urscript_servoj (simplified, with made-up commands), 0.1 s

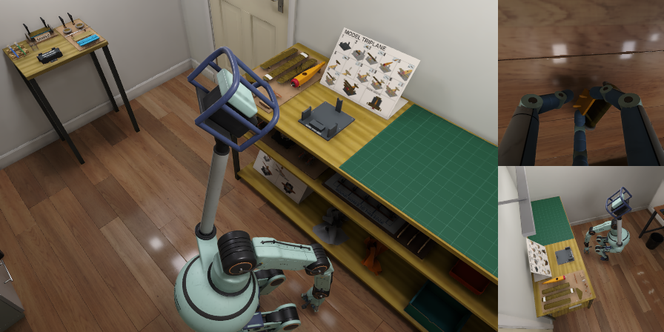R joints 1 106 54 30 13 -115, 346 18 51, -8 11 -99, 10 99 10, 33, tips 0 -21 145, 23 10 146, -24 11 146. Torso joints 17. Base. Camera -75 -577 2016, 14 63 -77, 96 -26 -4
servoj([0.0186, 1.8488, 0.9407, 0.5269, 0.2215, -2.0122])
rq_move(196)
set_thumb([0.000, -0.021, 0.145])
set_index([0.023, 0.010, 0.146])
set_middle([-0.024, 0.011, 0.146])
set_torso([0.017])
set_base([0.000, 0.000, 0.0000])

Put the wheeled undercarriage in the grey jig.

servoj([0.0283, 1.8366, 0.9499, 0.5484, 0.2398, -2.0115])
rq_move(223)
set_thumb([0.000, -0.022, 0.145])
set_index([0.017, 0.010, 0.144])
set_middle([-0.017, 0.010, 0.144])
